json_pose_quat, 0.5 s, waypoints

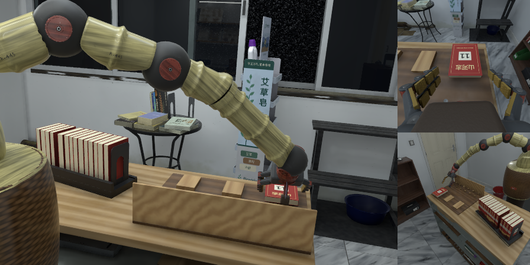R 565 -705 92, 79 -1 -62, 0 -100 2, 124. Base. Camera -595 -602 588, 95 15 -27, 17 -98 5
{"arm": {"position": [0.565, -0.705, 0.092], "rotation": [0.008, 0.900, 0.004, 0.436], "gripper": 0.124}, "base": [0.000, 0.000, 0.000]}

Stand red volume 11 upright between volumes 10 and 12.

{"arm": {"position": [0.566, -0.721, 0.088], "rotation": [0.007, 0.887, -0.015, 0.462]}}
